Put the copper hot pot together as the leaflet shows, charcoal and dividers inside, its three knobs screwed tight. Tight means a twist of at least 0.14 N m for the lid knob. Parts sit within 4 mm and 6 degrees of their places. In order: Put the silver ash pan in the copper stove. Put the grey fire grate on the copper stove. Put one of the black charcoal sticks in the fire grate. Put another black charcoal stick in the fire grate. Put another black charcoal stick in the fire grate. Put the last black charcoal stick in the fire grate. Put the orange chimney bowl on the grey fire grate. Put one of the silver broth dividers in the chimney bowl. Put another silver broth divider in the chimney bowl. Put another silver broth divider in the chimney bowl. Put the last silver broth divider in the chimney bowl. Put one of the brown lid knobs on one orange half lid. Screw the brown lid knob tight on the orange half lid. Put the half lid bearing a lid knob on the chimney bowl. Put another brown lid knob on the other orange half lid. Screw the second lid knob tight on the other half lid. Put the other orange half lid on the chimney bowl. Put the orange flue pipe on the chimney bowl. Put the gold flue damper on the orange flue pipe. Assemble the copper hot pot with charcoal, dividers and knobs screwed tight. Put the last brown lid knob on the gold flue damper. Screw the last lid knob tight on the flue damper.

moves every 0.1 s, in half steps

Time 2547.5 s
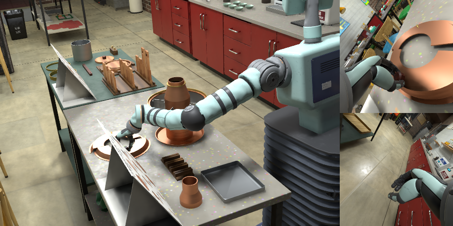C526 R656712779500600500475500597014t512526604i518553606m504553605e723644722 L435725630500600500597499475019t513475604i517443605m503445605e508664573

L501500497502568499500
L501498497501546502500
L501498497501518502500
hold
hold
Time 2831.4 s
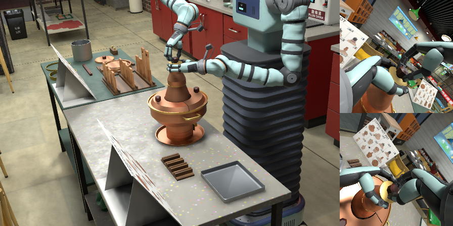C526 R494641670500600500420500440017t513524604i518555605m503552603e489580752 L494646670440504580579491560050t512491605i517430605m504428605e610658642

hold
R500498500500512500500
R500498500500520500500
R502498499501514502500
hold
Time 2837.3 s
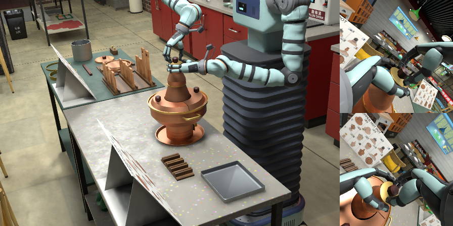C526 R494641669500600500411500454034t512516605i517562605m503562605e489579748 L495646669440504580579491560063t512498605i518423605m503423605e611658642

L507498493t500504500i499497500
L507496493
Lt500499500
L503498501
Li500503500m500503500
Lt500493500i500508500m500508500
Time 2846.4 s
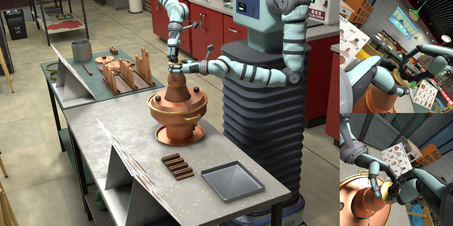C526 R494640670500600500460500409017t510525604i518555605m503554604e488582762 L496646668440504580579491560052t513494605i518429606m503429605e612658640

R503498501500508500500
R503496501500514500500 Lt503479497i500515498
hold
hold
Rt513530486 L502496503
hold
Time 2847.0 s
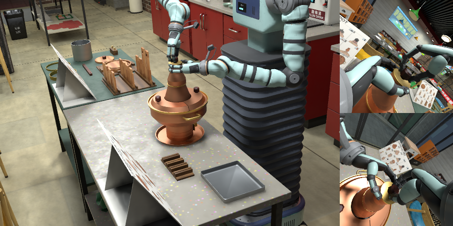C526 R494640670500600500455500411017t510525604i518555605m503554604e488582762 L496646668440504580580491560052t513494604i518429605m504429605e612658639

hold
R503498501500508500500
R503498501500512500500
hold
hold
Rt514530486i499481492m500493497
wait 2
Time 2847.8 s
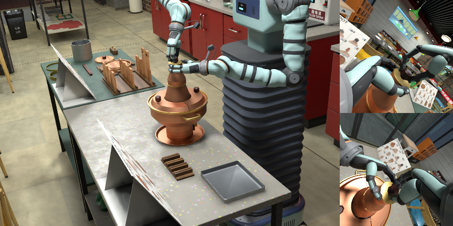C526 R494640670500600500451500413017t510525604i518555605m503553604e488582761 L496646668440504580580491560052t513493604i518429605m504429605e612658639

R503498501500506500500
R503498501500510500500
hold
hold
Rt515530485
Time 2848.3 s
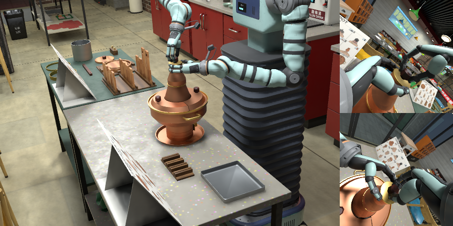C526 R494640670500600500447500415017t510525604i518555605m503553604e488582761 L496646668440504580580491560052t513493604i518429605m504429605e612658639

hold
hold
R503498501500500500500
hold
hold
hold
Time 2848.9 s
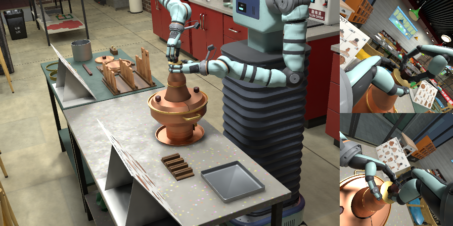C526 R494640670500600500448500415017t513525604i518556605m503553604e488582761 L496646668440504580580491560052t513493604i518429605m504429605e612658639

R503498501500486500500t509519493i499487496m500496499
R503498498498472501500t501503500i500498500m500499500
R503498498498480501500t499499500i500501500m500501500
Rt500499500i500502500m500502500
Rt501499499i500502500m500503500
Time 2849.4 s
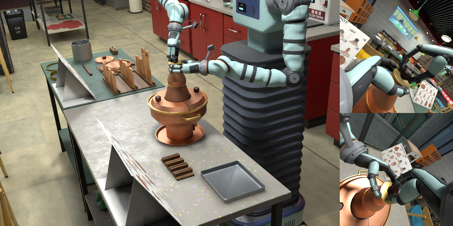C526 R494640670500600500460500408021t512522604i518557605m503554604e488582763 L496646668440504580579491560052t513493604i518429605m504429605e612658640

Rt501499499i500503500m500503500
Rt501493499i500507500m500508500
Rt501492500
Rt501494501i500503500m501505501
Rt500498501m501502501
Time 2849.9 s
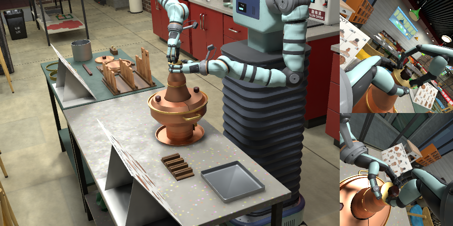C526 R494641669500600500460500408037t513514604i518564605m503563605e488583762 L496646668440504580579491560052t513493604i518429605m504429605e612658640

hold
Rt500501500m500501500
R501494502t500501500 Lt502484499i499511499m500506499
R502482503 Lt501495500i500504500m500502500
R504468502 Lt500501500i500499500m500499500
R503460501 L502494503t500501500i500499500m500499500
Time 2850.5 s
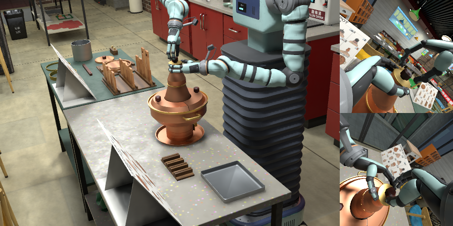C526 R494636669500600500460500408036t513515604i518563605m503564605e488580763 L496646668440504580579491560055t513495604i518428605m504428605e612658640

R501460502 Lt500501500i500498500m500498500
R501464502 Lt500502500i500498500m500498500
R503470501 Lt500505500i500495500m500495500
R503482501 Lt500509500i500491500m500490500
Lt500507500m500492500
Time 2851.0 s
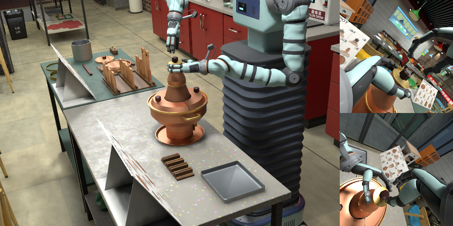C526 R494629669500600500460500408036t513515604i518563605m503564605e488575763 L496645668440504580579491560070t513502604i518420605m503420606e612658641

hold
L503498498
L517498482
L530496466
L539496454
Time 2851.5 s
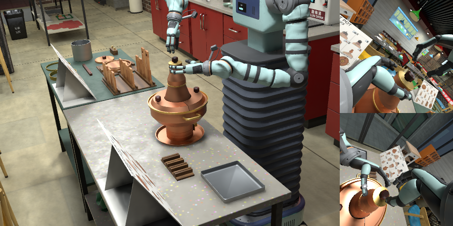C526 R494629670500600500460500408036t513515604i518563605m503564605e488575763 L500645663440504580579491560074t513504604i518417605m503417606e615657636

L541496451
L534496458
L523496470
L512496485
hold
